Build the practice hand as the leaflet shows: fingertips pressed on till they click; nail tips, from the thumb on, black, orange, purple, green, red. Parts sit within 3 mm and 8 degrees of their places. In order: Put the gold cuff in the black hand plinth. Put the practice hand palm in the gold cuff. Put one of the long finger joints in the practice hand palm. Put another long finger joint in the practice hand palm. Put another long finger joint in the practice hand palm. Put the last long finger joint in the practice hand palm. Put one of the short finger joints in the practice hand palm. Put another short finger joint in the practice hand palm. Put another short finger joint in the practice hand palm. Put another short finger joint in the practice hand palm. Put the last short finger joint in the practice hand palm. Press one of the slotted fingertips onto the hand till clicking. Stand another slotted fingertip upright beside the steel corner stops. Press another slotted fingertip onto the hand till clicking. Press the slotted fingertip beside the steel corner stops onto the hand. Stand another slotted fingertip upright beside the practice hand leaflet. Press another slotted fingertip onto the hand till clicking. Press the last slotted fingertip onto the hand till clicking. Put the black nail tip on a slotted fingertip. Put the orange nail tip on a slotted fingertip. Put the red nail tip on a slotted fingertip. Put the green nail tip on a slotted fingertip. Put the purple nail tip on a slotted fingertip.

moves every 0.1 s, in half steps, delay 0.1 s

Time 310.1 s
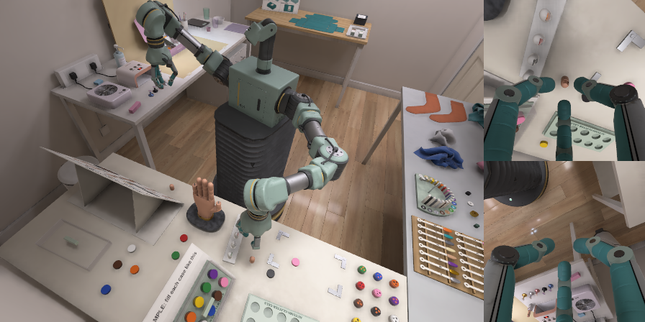C547 R428631476500600500401500485028t500478647i519511647m481511646e417589544 L520685334500600501578500562027t500522647i519489647m481489647e577634376

L510556464500484500500
L505534485499490502500
hold
hold
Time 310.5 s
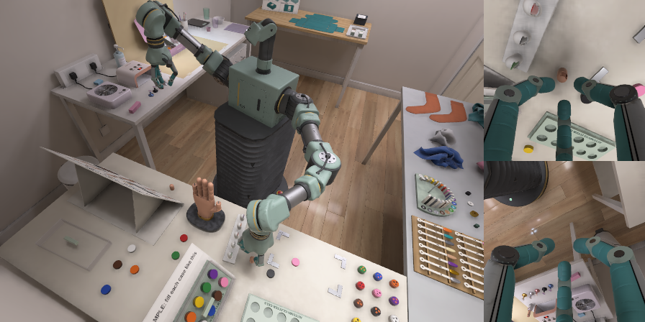C547 R428631476500600500401500485028t500478647i519511647m481511646e417589544 L522694327500600501572500569027t500522647i519489647m481489647e574639375

hold
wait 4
L500496506
hold
hold
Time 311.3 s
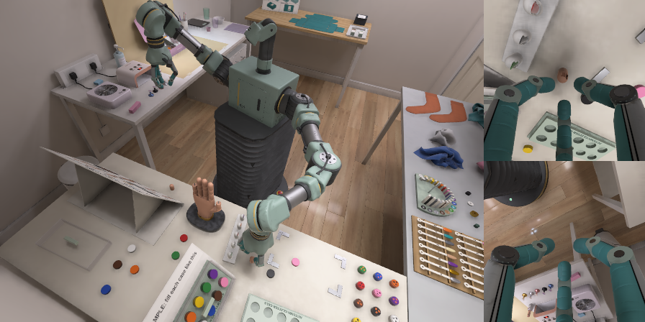C547 R428631476500600500401500485028t500478647i519511647m481511646e417589544 L522694327500600500572500570027t500522647i519489647m481489647e574640375

hold
L498510499498506499500
L497522497498512499500
L497536497500512500500
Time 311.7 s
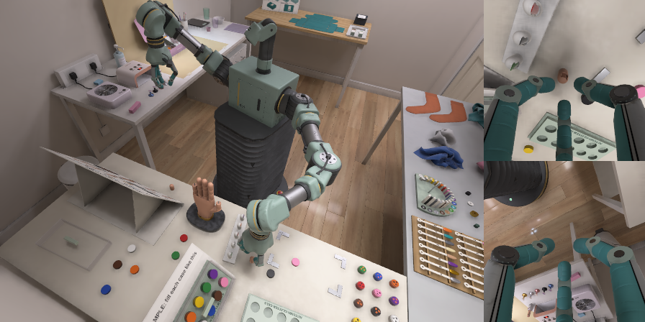C547 R428631476500600500401500485028t500478647i519511647m481511646e417589544 L522695327500600500573500569027t500522647i519489647m481489647e574640375

L497540500500508500500
L499542502
L500538503
L500534503
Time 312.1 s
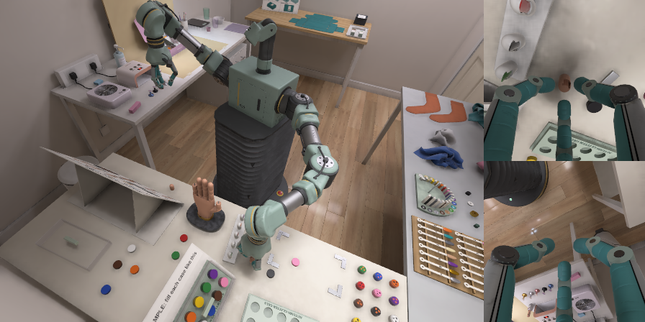C547 R428631476500600500401500485028t500478647i519511647m481511646e417589544 L521702326500600500576500565027t500522647i519489647m481489647e573644375

L500526503
L500516503
hold
hold
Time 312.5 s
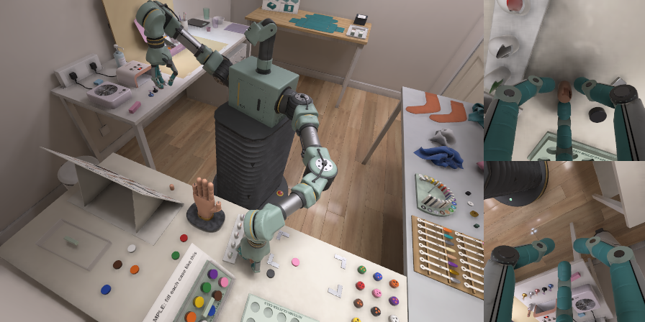C547 R428631476500600500401500485028t500478647i519511647m481511646e417589544 L521706326500600500576500565027t500522647i519489647m481489647e573647375

L502498501t500495500i496502500m503502500
Lt500494500i496503500m504503500
Li496503500
Lt500494500i495503500m504503500
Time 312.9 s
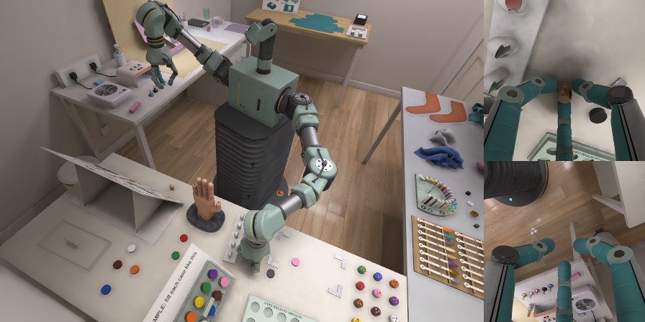C547 R428631476500600500401500485028t500478647i519511647m481511646e417589544 L521706326500600500576500565020t500517647i516491647m484491647e573647375

Lt500495500i495503500m504502500
Lt500494500i495503500m505502500
Lt500497498i496502498m504502498
Lt500494496i492505495m508505495
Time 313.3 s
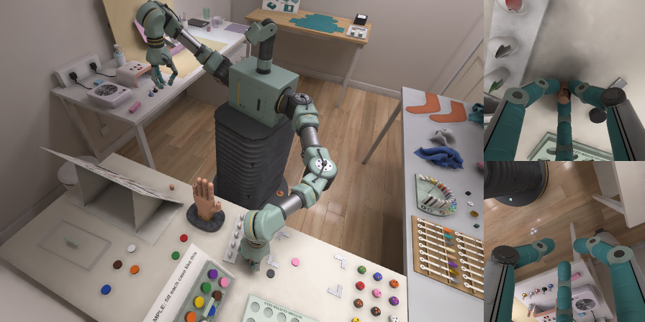C547 R428631476500600500401500485028t500478647i519511647m481511646e417589544 L521706326500600500576500565014t500514648i513492648m486492648e573647375

Lt500491494i488507492m512507492
Lm511507493
L502494504t500492496i489506494m511506494
L502478504i490506494
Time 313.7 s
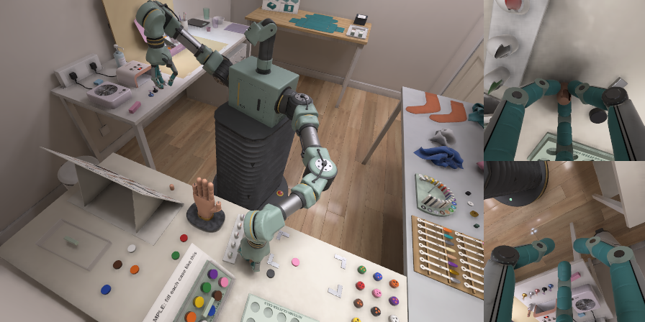C547 R428631476500600500401500485028t500478647i519511647m481511646e417589544 L521706326500600500576500565013t500513646i512493646m486493646e573647375

L503456505
L502420507500502500500
L501392511
L496368517500504500500
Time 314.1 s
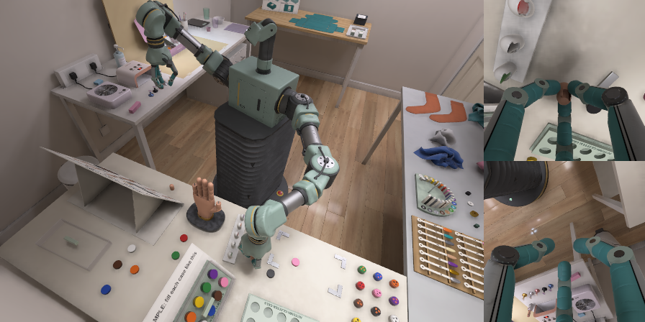C547 R428631476500600500401500485028t500478647i519511647m481511646e417589544 L522699327500600500576500565013t500514646i512493646m486492646e574644375

L490360523
L481356531500504500500
L473360537501504498500
L461366548501506498500
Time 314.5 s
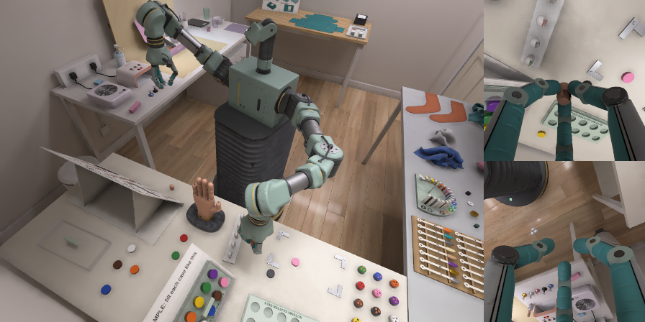C547 R428631476500600500401500485028t500478647i519511647m481511646e417589544 L519677330500600500577500563013t500514646i512493646m486492646e573631376

L449374556
L437384567500506500500
L426396574
L417410581500506500500
